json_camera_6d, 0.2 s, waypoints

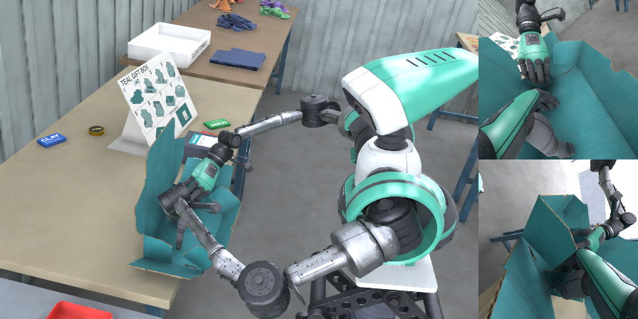R -152 123 1455, -67 63 39, -4 49 -87, 0, tips 15 40 124, 22 54 126, 4 52 124, -13 50 121, -28 49 109. L -161 207 1344, -13 85 51, -4 51 -86, 80, tips 15 2 124, 21 -93 126, 4 -93 125, -12 -94 122, -28 -94 108. Base. Camera 1683, 12 -86 -50
{"right": {"position": [-0.152, 0.123, 1.455], "rotation": [0.743, 0.597, 0.303, -0.042, 0.493, -0.869], "gripper": 0.000, "thumb": [0.015, 0.040, 0.124], "index": [0.022, 0.054, 0.126], "middle": [0.004, 0.052, 0.124], "ring": [-0.013, 0.050, 0.121], "little": [-0.028, 0.049, 0.109]}, "left": {"position": [-0.161, 0.207, 1.344], "rotation": [0.991, 0.130, 0.028, -0.042, 0.507, -0.861], "gripper": 0.080, "thumb": [0.015, 0.002, 0.124], "index": [0.021, -0.093, 0.126], "middle": [0.004, -0.093, 0.125], "ring": [-0.012, -0.094, 0.122], "little": [-0.028, -0.094, 0.108]}, "base": [0.000, 0.000, 0.000]}

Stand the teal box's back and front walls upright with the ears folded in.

{"right": {"position": [-0.152, 0.126, 1.455], "rotation": [0.751, 0.588, 0.301, -0.037, 0.492, -0.870], "gripper": 0.000, "thumb": [0.017, 0.059, 0.117], "index": [0.020, 0.039, 0.120], "middle": [0.004, 0.051, 0.123], "ring": [-0.013, 0.050, 0.121], "little": [-0.028, 0.049, 0.109]}, "left": {"position": [-0.162, 0.215, 1.347], "rotation": [0.992, 0.123, 0.023, -0.043, 0.502, -0.864], "gripper": 0.077, "thumb": [0.015, -0.001, 0.124], "index": [0.022, -0.092, 0.126], "middle": [0.004, -0.093, 0.126], "ring": [-0.012, -0.095, 0.122], "little": [-0.028, -0.095, 0.107]}, "base": [0.000, 0.000, 0.000]}
